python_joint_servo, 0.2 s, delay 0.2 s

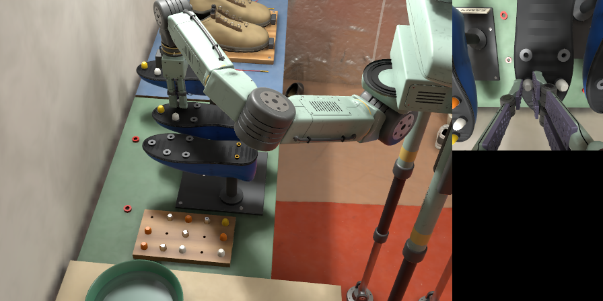R joints -44 111 81 97 -112 -96 -57, 718 -72 955, 0 0 -100, -2 100 0, 15. Torso joints 599. Base. Camera 467 1027 1869, 9 -71 -70, -99 -12 0
arm.servo_j([-0.763, 1.939, 1.414, 1.691, -1.958, -1.672, -0.994])
arm.gripper.move(0.015)
torso.move(0.599)
base.move(0.000, 0.000, 0.000)

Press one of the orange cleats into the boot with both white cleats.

arm.servo_j([-0.762, 1.941, 1.412, 1.687, -1.960, -1.675, -0.992])
arm.gripper.move(0.027)
